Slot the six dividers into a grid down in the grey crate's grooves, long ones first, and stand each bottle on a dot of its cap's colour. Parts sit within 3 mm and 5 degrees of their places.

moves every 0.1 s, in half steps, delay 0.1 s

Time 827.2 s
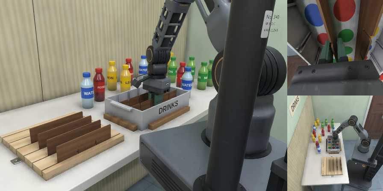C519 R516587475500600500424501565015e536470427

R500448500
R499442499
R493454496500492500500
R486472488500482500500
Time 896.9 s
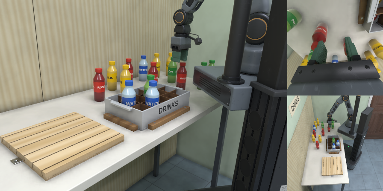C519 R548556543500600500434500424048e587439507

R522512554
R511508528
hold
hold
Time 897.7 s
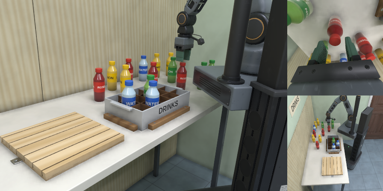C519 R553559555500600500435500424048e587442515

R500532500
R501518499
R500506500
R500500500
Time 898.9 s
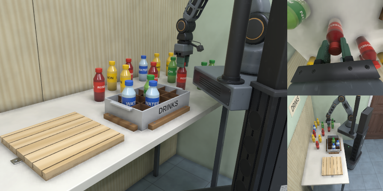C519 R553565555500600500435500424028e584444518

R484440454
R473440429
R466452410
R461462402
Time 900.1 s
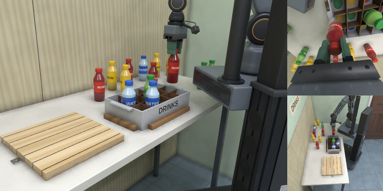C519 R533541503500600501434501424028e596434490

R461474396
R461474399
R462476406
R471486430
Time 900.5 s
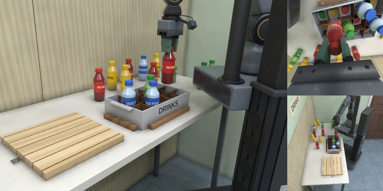C519 R525535481500600501434501424028e593435486

R482498456
R490502479
hold
hold
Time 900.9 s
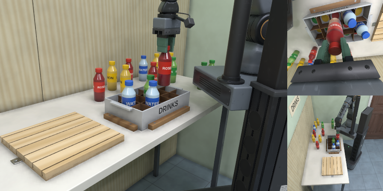C519 R521534471500600501434501424028e590436483

hold
R500526500
R500554500
R499564501
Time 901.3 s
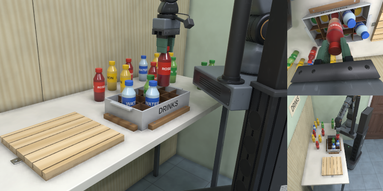C519 R521536470500600501434500424028e589436483

R499558501
R500556500
R500556500
R500562500
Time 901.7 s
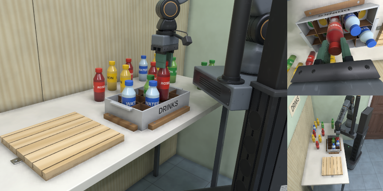C519 R521549471500600501434500424028e580439481

R501564501
R501552501
R500534500500500500512
R501514499
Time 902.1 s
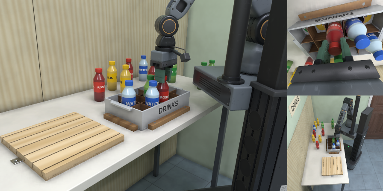C519 R521562471500600500435501424028e571444479

hold
hold
R500502500
hold
hold
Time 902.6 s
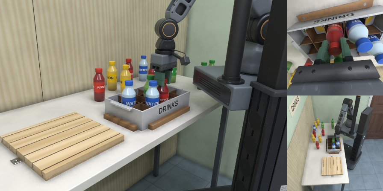C519 R521564471500600501434500424028e569445479

hold
hold
hold
hold
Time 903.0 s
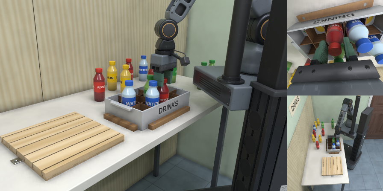C519 R521564471500600500435500424040e569445479

hold
R500470500500500500508
R501442504
R501444521
R499468545
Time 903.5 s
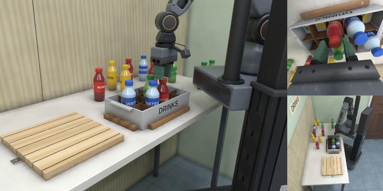C519 R521557471500600500435500424043e574442480

R496492573
R494506595
R494510606
R493508610
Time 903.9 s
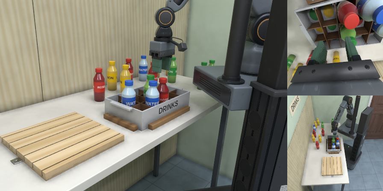C519 R520555488500600500435500424048e576441486

R495504610
R494502612
R494500612
R494498612
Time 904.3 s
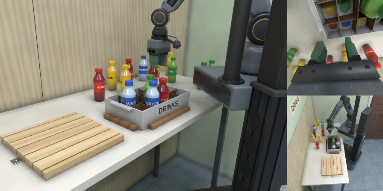C519 R519556511500600500434500424048e574443495

R495498610
R494498609
R494500609
R494502606
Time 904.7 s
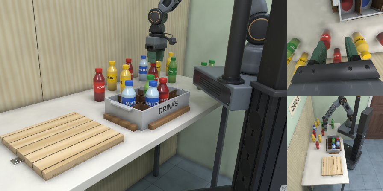C519 R517556534500600500434500424048e572446505

R496508585
R496510557
R497508528
hold
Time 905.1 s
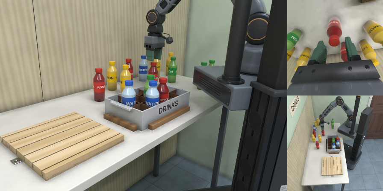C519 R517557551500600500434500424048e569451515

hold
hold
hold
R500516500501500501494
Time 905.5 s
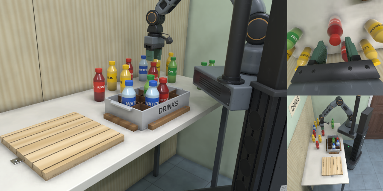C519 R516557551500600500434501424048e569451515

R500532500
R500540500
R500534500
R500520500
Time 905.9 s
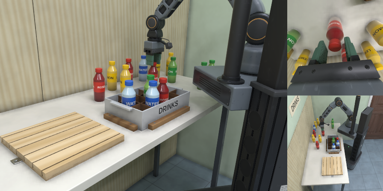C519 R516564551500600501434501424042e567453516

hold
hold
R500500500500500500460
R500500500500500500460
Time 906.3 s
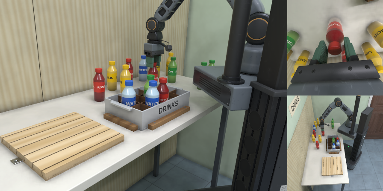C519 R516565551500600501434501424038e565455517

R500500500500500500467
hold
R503498500
R501488499
R499474496
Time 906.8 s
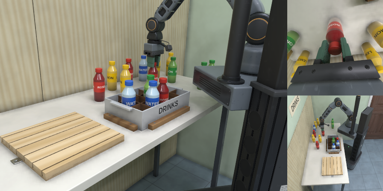C519 R516565551500600501434500424029e566454517

R489452480
R481436457
R471438433
R463448416
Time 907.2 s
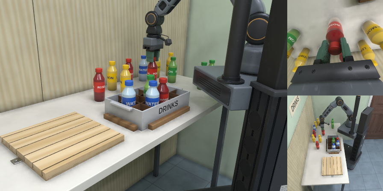C519 R514557546500600501434501424029e569450512

R458458410
R456464406
R456470403
R456478403
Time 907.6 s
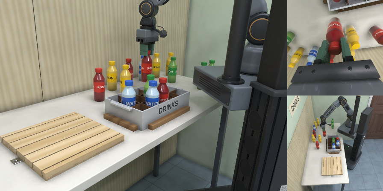C519 R506547527500600501434501425029e569446502

R453482400
R455488402
R455492402
R455496402
